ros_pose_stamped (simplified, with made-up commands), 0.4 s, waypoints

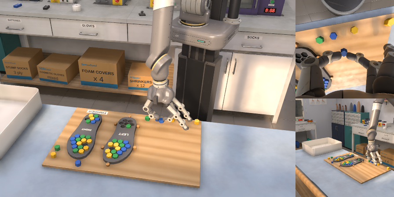R 477 68 64, -1 8 -100, -16 98 8, 12, tips 0 -21 158, 30 116 164, 0 15 160, -30 116 164. Base. Camera 1385 535 862, -71 -42 -56, -52 86 1
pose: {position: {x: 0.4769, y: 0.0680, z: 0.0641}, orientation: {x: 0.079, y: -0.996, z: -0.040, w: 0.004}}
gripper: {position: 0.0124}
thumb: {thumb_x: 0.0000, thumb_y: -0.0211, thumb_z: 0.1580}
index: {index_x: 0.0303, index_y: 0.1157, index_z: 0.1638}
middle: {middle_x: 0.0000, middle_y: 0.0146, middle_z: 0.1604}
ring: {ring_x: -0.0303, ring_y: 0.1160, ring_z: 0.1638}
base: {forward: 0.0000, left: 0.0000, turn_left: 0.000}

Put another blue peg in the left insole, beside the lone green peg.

pose: {position: {x: 0.5418, y: -0.0274, z: 0.0638}, orientation: {x: 0.142, y: -0.990, z: -0.027, w: 0.003}}
gripper: {position: 0.0000}
thumb: {thumb_x: 0.0000, thumb_y: -0.0191, thumb_z: 0.1571}
index: {index_x: 0.0303, index_y: 0.1162, index_z: 0.1635}
middle: {middle_x: 0.0000, middle_y: 0.0118, middle_z: 0.1592}
ring: {ring_x: -0.0303, ring_y: 0.1164, ring_z: 0.1638}
base: {forward: 0.0001, left: 0.0000, turn_left: 0.000}
